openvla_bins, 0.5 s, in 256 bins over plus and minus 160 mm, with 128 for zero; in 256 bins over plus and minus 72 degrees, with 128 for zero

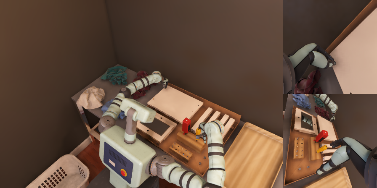R 348 231 1265, 9 72 69, -7 -68 73, 81, tips 13 -10 103, 18 89 104, 3 90 105. L 205 -58 1895, 9 71 69, -65 57 -50, 0, tips 13 -33 104, 14 -46 105, 5 -37 59. Base. Camera 1373, -9 -72 -69

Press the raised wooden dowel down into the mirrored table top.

128 128 128 128 128 128 255 128 128 128 128 128 128 128 128 128 128 131 132 128 128 128 0 126 141 136 124 114 137 128 128 126 128 128 128
